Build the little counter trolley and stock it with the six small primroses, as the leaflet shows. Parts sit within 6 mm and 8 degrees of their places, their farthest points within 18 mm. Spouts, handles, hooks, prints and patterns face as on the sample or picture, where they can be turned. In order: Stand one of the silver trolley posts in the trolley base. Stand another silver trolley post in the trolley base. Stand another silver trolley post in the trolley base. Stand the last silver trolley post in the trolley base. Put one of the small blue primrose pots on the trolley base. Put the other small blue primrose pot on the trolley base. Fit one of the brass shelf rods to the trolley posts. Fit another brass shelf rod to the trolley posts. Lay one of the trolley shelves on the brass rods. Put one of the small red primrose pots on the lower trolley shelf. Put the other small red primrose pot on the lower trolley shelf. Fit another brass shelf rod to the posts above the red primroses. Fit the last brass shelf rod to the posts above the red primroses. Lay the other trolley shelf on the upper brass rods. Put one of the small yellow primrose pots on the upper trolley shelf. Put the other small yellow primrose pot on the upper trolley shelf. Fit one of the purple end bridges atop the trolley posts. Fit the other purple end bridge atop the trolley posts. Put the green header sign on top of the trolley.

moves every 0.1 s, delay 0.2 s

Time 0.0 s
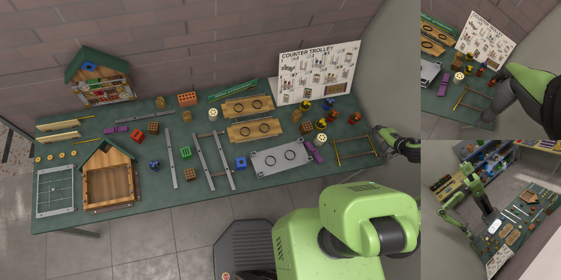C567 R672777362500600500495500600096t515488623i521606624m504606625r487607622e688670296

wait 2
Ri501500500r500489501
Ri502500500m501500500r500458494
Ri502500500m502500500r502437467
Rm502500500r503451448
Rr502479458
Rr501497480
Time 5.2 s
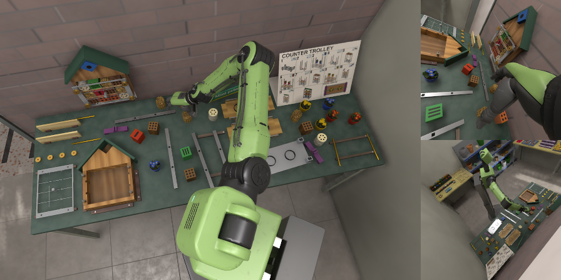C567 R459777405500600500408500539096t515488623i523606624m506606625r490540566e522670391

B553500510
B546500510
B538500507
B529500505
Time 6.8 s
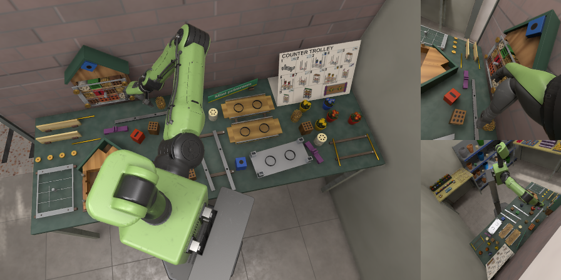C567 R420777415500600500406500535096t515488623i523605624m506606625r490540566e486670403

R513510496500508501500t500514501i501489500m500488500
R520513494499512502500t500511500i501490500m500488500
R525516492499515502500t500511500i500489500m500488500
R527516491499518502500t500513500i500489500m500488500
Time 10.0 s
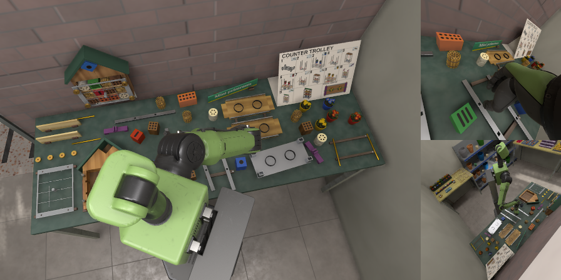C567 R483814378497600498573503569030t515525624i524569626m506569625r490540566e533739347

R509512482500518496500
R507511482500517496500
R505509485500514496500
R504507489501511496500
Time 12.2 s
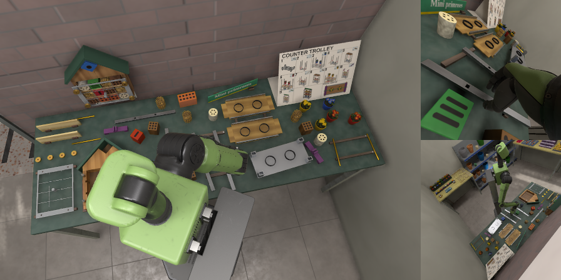C567 R490836366504600495595498531030t515524624i524569626m506569625r490540566e522751335

R500509500
R500505500500500501500
hold
hold
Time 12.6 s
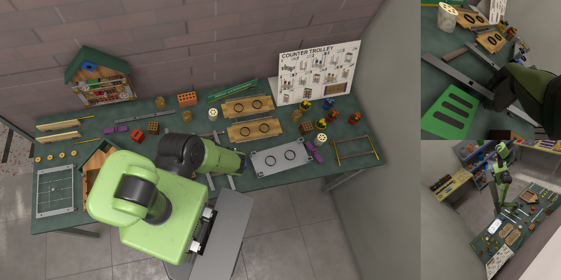C567 R490840366502600494595500531030t515524624i524569626m506569625r490540566e520752334

hold
Rt500506500i500494500m500495500
hold
Ri500494500m500495500
Rt500504500i500494500m500495500
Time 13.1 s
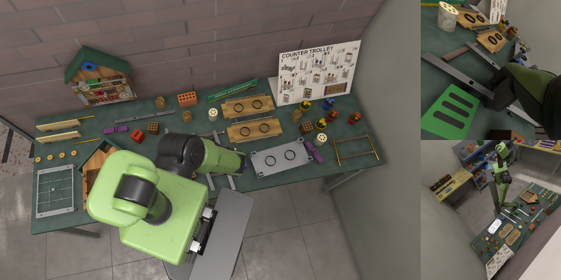C567 R490840366502600494595500531024t515527624i524566626m506567625r490540566e521752334

Rt500504500i500494500m500495500
Rt500502500m500495500
Rt500507498i499495498m500497498
Rt502523492i498488495m500491495r500500498
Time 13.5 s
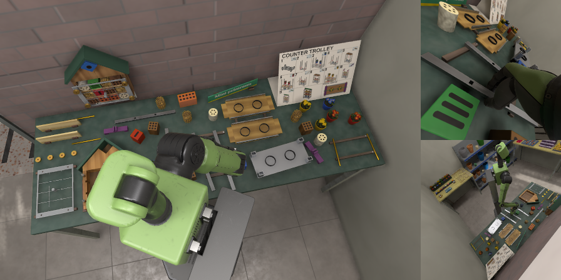C567 R490840366502600494595500531015t515530625i524560626m506561626r490540566e521752334

Rt504536483i497482492m499485492r500500497
Rt505539480i496480491m499483491r500500497
Ri496480491m499482491r500500497
Ri497479491r500500497
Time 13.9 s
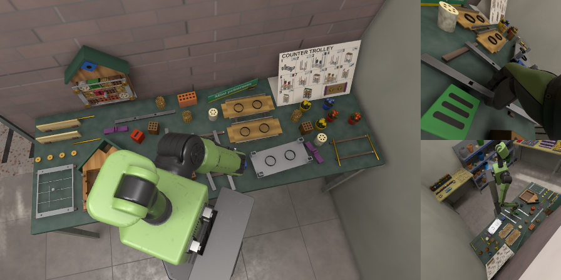C567 R490840366502600494595500531012t515533624i523559626m506560625r490541563e521752334

Rr500500497
Rm498481490r500501497
Rt507538480i491483492r500501497
Ri491484493r500496501
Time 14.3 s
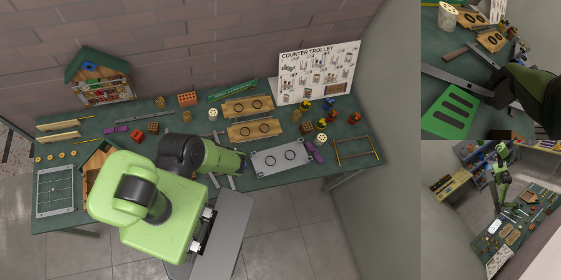C567 R490840366502600494595500531011t513532624i529555625m510560625r490541559e520752334

Rt510538481i493484493m494480490r500496501
Ri497482492r500496502
hold
Rt510537481
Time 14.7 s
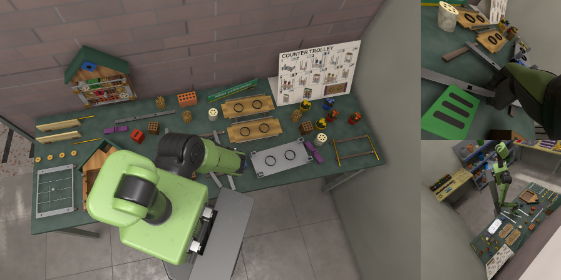C567 R490840366502600494595500531011t512533624i525557625m511561625r490537560e520752334

hold
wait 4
R500496499
R500491499501500499500
R500486500
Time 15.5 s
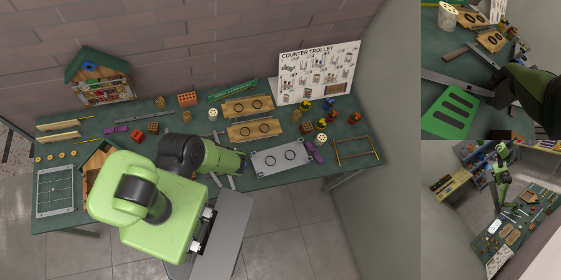C567 R490840366502600494595500531011t512533624i527557625m511561625r490536560e521752334

R499483500501500498500
R499479500501499498500
R500476500502499499500
R500476499502499499500
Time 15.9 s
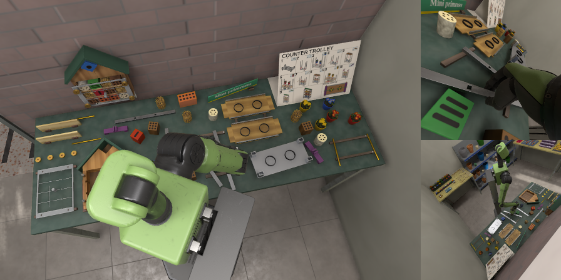C567 R490833366505600496595497532011t513533624i527557625m511561625r490536560e523750335

R500478499501499499500
R500484500501499499500
R500490500501500499500
hold
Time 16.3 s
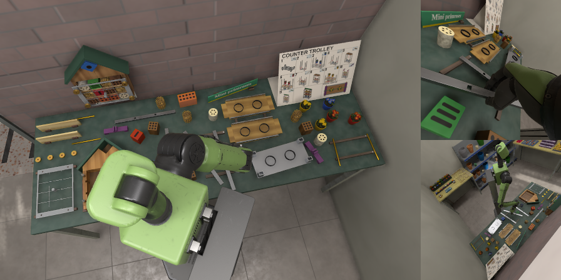C567 R490824366506600498594495533011t513533624i527557625m511561625r490536560e527748336

hold
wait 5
R499500499
hold
hold
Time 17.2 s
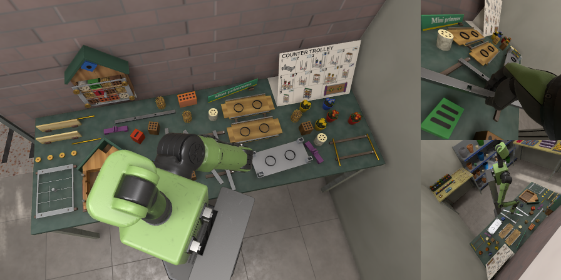C567 R490823365506600499594494533011t513533624i527557625m511561625r490536560e527748337

hold
R497498503500499501500
R493495506501498502500
R485491512502496504500
R478488517503494506500
R472484520504493508500
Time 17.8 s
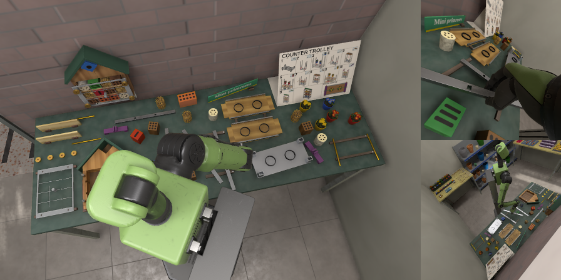C567 R488821367505600500594496535011t513533624i527557625m511561625r490536560e526748338

R467480521505492510500
R465478521505491511500
R464477519505491511500
R463475516505492511500
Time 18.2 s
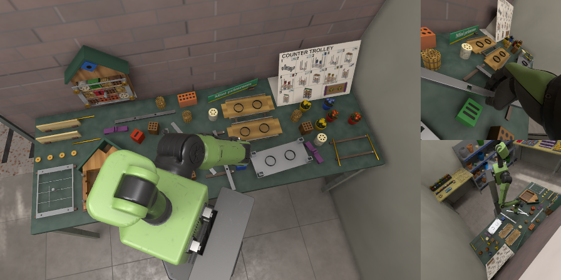C567 R477815375494600505590503543011t512533624i527557625m511561625r490536560e525747343

R463474514505492512500
R463474511505493513500
R464474509505493513500
R465474506504494513500
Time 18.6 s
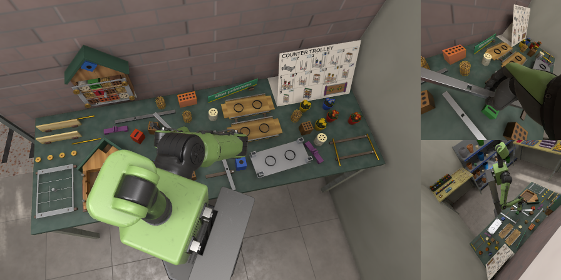C567 R459804384474596512581515556011t512533624i527557625m511561625r490536560e522745352

R468475504504495512500
R473478502503496510500
R479483500502497508500
R486488499501498506500
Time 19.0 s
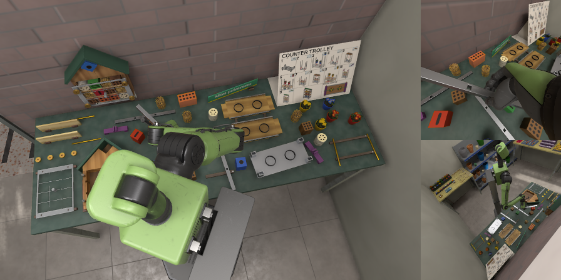C567 R444793387456589515573525564011t512533624i527557625m511561625r490536560e519745356

R492493499501499504500
hold
R499499500
hold
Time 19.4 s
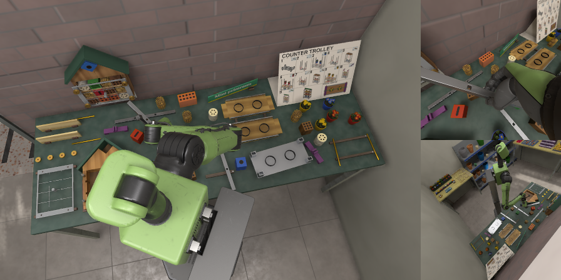C567 R438788387449585515569529566011t512533624i527557625m511561625r490536560e518745356

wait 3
B500500499
B499500494
B498500486
B498500478
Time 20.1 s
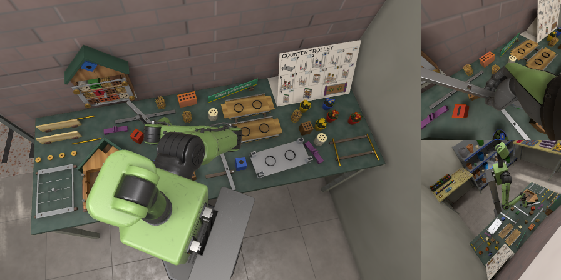C567 R438788387449585515569529566011t512533624i527557625m511561625r490536560e518745356

B498500471
B497500464
B495500457
R501499499 B495500451
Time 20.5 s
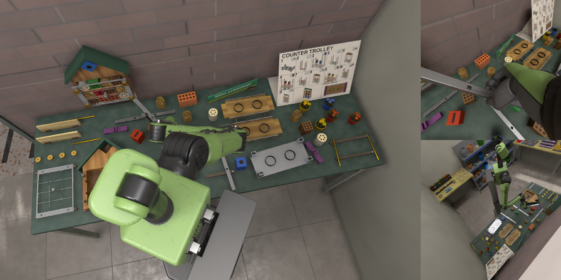C567 R447788389451585519574529561011t512533624i527557625m511561625r490536560e526745352

R502499499 B494500446
B494500440
B493500435
B493500430
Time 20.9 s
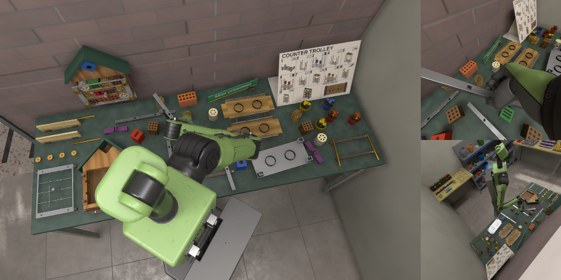C567 R467788392454585526582529549011t512533624i527557625m511561625r490536560e540745343

B493501427
B492501423
B492501420
B491501417
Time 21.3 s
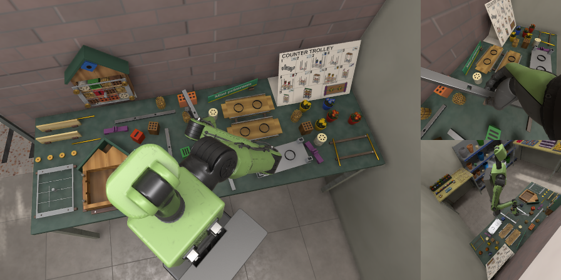C567 R496788391461585535590529531011t512533624i527557625m511561625r490536560e557745328

B491501415
B491501414
B492501414
B492501415
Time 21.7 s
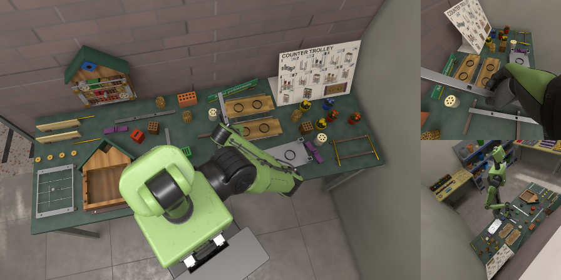C567 R528788383470585544595529508011t512533624i527557625m511561625r490536560e572745306

R500500500 B491501416
B491501417
B492501419
B492501422
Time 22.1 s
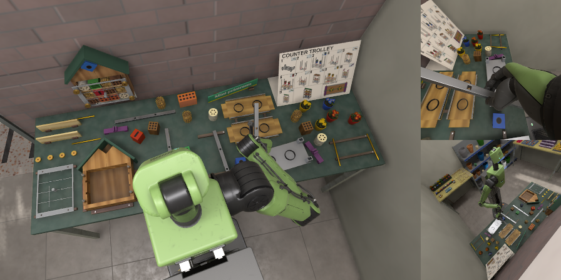C567 R557788366483585550594529484011t512533624i527557625m511561625r490536560e581745280

B492501426
R499499500 B493501430
B494501435
B494501439
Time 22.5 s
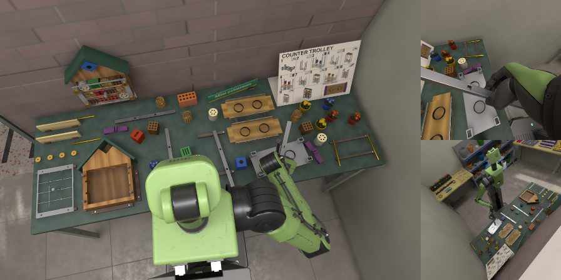C567 R580788345494585553588529463011t512533624i527557625m511561625r490536560e583745257

B494501444
B495501450
B496501457
B497501464
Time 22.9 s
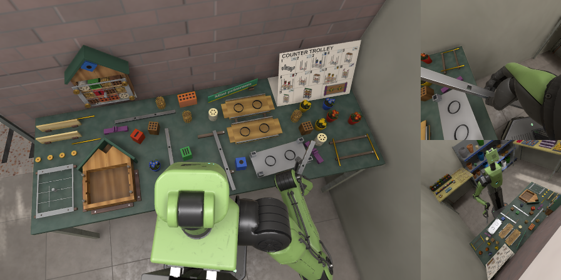C567 R593788325504585553580529447011t512533624i527557625m511561625r490536560e581745239

R499500502 B497501471
B498500477
B499500484
B499500491
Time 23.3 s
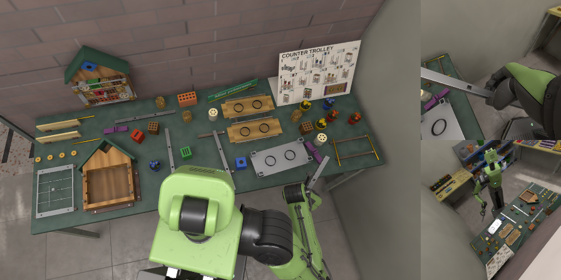C567 R599788313509585552574529440011t512533624i527557625m511561625r490536560e579745230

R500499501
hold
hold
hold
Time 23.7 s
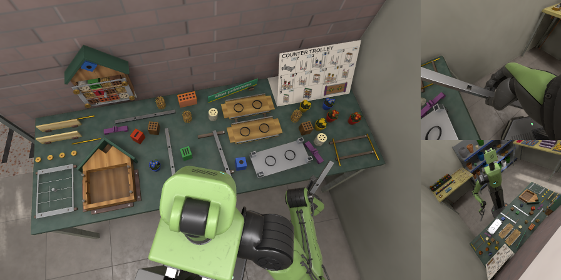C567 R601788310510585552573529438011t512533624i527557625m511561625r490536560e578745228

R500500504501499500500
R500501508503498500500
R500503516507496500500
R501503524510493500500
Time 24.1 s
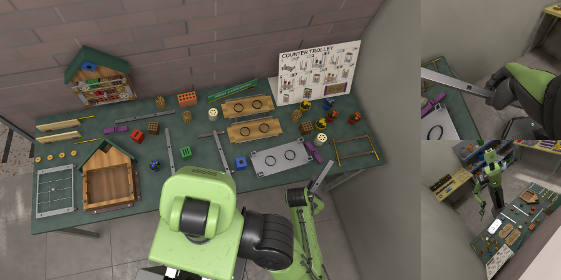C567 R601788311510584553573530439011t512533624i527557625m511561625r490536560e578745228

R503503532512492500500
R504503537514491500500
R505501540516491500500
R506499540516491499500
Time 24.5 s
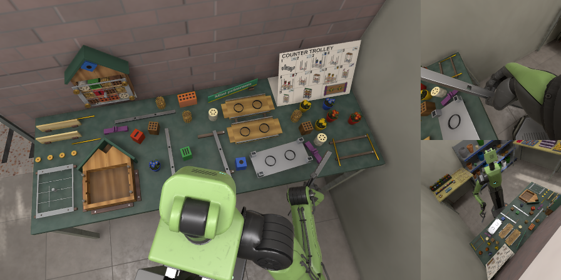C567 R602789326503573568580539454011t512533624i527557625m511561625r490536560e577747231

R507497540516491499500
R507496539515491498500
R508495539515492498500
R509494538516492497500
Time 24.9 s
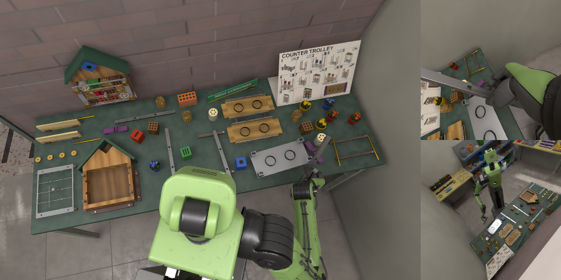C567 R605788343494556583585546475011t512533624i527557625m511561625r490536560e577750237

R509492538516492497500
R510491537516492496500
R510490536516493496500
R510490535516493495500
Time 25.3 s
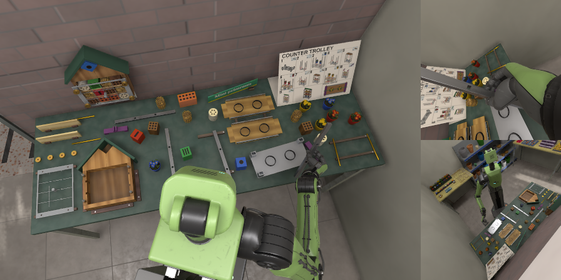C567 R609785360486536592589544496011t512533624i527557625m511561625r490536560e576752245

R509490535516494495500
R508492534515494495500
R507493532515495494500
R504494530514496494500
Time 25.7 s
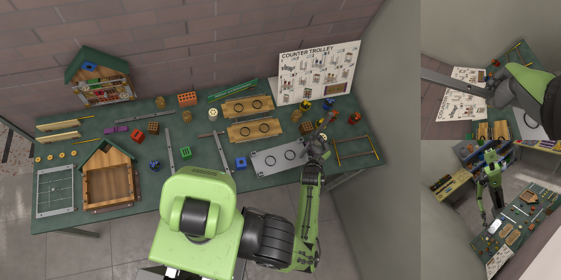C567 R612780375479516597592536514011t512533624i527556625m511561625r490536560e575755257

R501497525511497495500
R499500520509498496500
R498501514506498497500
R498501508503499498500
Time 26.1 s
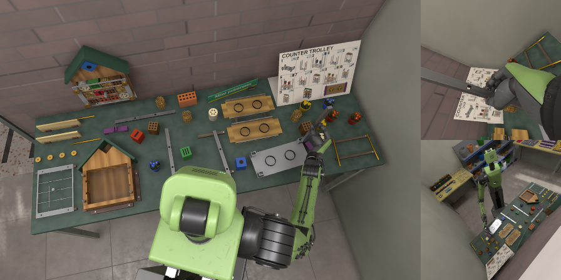C567 R613779386474501597593526525011t512533624i527556625m511561625r490536560e572756269

R499501503
hold
R500500500500500500500
hold
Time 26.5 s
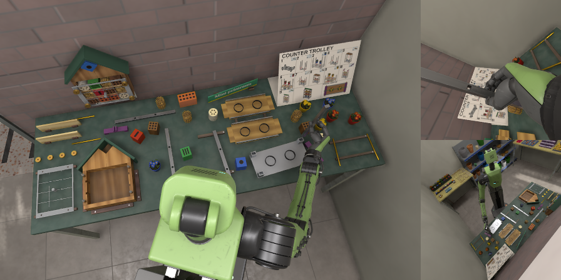C567 R613779388474498596594523526011t512533624i527556625m511561625r490536560e571756272

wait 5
R500499499
hold
R500499499
hold
